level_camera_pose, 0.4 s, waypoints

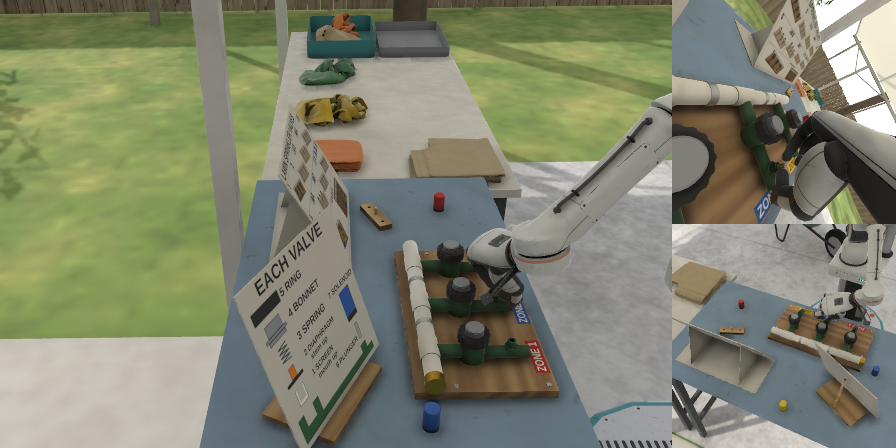R 321 812 1099, 30 91 29, -48 -13 87, 5, tips 24 47 155, 25 86 157, 9 62 103, -14 57 93, -31 55 85. Base. Camera 1723, -1 51 86, 100 1 0
R580703525530591529452487587005t500500500i500500500m500500500r500500500l500500500 B500500500

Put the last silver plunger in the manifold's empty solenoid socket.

R567676544515591539421488560008t500498500i500502500m500500502
